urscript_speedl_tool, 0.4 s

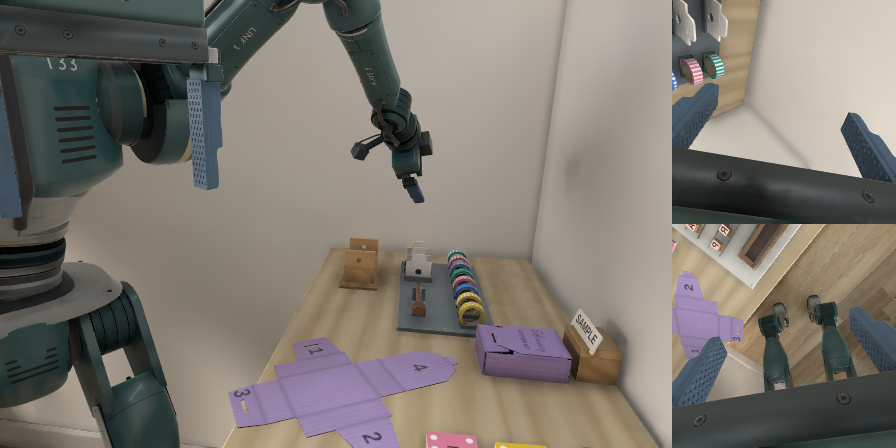R -137 55 292, 0 100 0, -72 0 -70, 110. L 169 152 947, 37 61 70, 4 -76 65, 110. Base. Camera 1186, 0 27 96, 100 -2 0

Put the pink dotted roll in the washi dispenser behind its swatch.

speedl(in_tool([0.000, 0.000, 0.000, 0.00, 0.00, 0.00]), a=5) # right
rq_move(0) # right
speedl(in_tool([-0.041, -0.070, 0.021, 0.25, -0.34, 1.07]), a=5) # left
rq_move(0) # left
set_base([0.000, 0.000, 0.000])
